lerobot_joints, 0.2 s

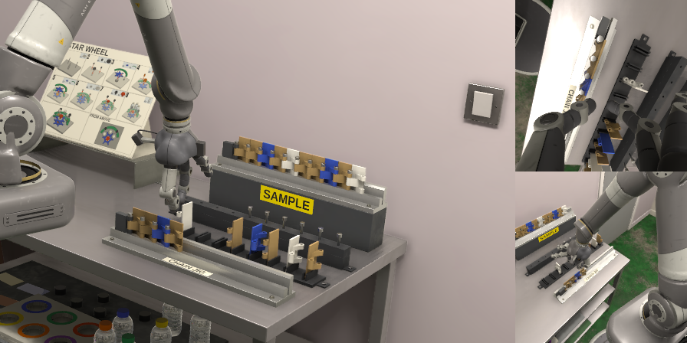R joints 10 24 18 127 -13 24 -25, 517 79 137, 15 10 -98, 84 51 19, 18, tips 0 -21 175, 30 122 159, 0 20 179, -30 124 157. Torso joints 864. Base. Camera -623 -1369 775, 66 69 -29, 74 -67 8
{"j1.pos": 9.6, "j2.pos": 24.0, "j3.pos": 18.4, "j4.pos": 127.2, "j5.pos": -12.9, "j6.pos": 23.7, "j7.pos": -24.6, "grip.pos": 12, "thumb_x.pos": 0.0, "thumb_y.pos": -21.1, "thumb_z.pos": 175.4, "index_x.pos": 30.3, "index_y.pos": 122.2, "index_z.pos": 159.2, "middle_x.pos": 0.0, "middle_y.pos": 19.8, "middle_z.pos": 178.5, "ring_x.pos": -30.3, "ring_y.pos": 124.4, "ring_z.pos": 156.8, "t1.pos": 863.9, "forward.pos": 0.0, "left.pos": 0.0, "turn_left.pos": 0.0}

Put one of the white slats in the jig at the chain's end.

{"j1.pos": -3.6, "j2.pos": 24.2, "j3.pos": 7.7, "j4.pos": 125.3, "j5.pos": -12.6, "j6.pos": 23.5, "j7.pos": -4.2, "grip.pos": 12, "thumb_x.pos": 0.0, "thumb_y.pos": -20.8, "thumb_z.pos": 175.3, "index_x.pos": 30.3, "index_y.pos": 125.5, "index_z.pos": 156.0, "middle_x.pos": 0.0, "middle_y.pos": 20.8, "middle_z.pos": 179.3, "ring_x.pos": -30.3, "ring_y.pos": 124.0, "ring_z.pos": 157.3, "t1.pos": 863.9, "forward.pos": 0.0, "left.pos": 0.0, "turn_left.pos": 0.0}
